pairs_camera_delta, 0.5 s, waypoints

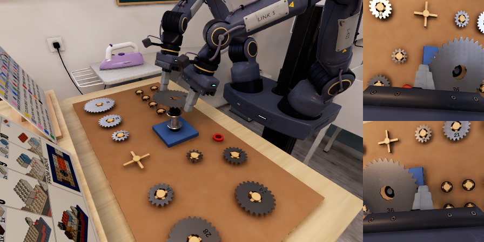R -66 -121 747, -19 93 31, -53 -37 77, 0. L 22 -41 631, -32 82 48, -53 -57 62, 0. Base. Camera 482, 0 -83 -56

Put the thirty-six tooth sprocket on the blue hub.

R: position x=+1 y=+8 z=+4 rotation rx=+1.3 ry=+0.4 rz=-0.4 | L: position x=-1 y=+9 z=+7 rotation rx=+1.7 ry=+0.6 rz=+0.0 grip=+1 | base forward=+0 left=+0 turn_left=+0.0
